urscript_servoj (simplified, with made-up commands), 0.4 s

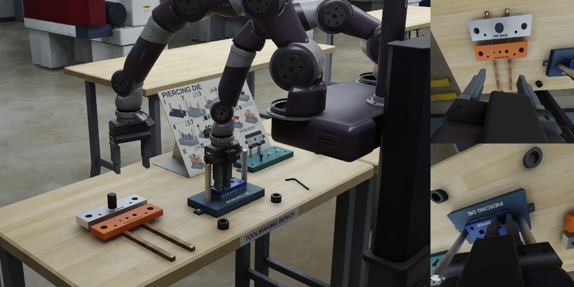R joints -42 62 21 77 -1 20 -129, 378 94 71, 0 -1 -100, 14 99 -1, 20. L joints 23 28 53 63 0 35 -39, 452 359 185, 0 1 -100, -28 -96 -1, 70. Torso joints 917. Base. Camera -681 1221 736, 66 -68 -33, -72 -69 0
right: servoj([-0.7302, 1.0792, 0.3732, 1.3506, -0.0159, 0.3430, -2.2563])
right: rq_move(201)
left: servoj([0.4054, 0.4940, 0.9255, 1.0986, -0.0083, 0.6159, -0.6838])
left: rq_move(65)
set_torso([0.917])
set_base([0.000, 0.000, 0.0000])

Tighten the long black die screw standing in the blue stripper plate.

right: servoj([-0.7257, 1.0742, 0.3799, 1.3511, -0.0047, 0.3347, -2.8825])
right: rq_move(255)
left: servoj([0.4042, 0.4937, 0.9256, 1.0989, -0.0091, 0.6160, -0.6819])
set_base([0.000, 0.000, 0.0002])
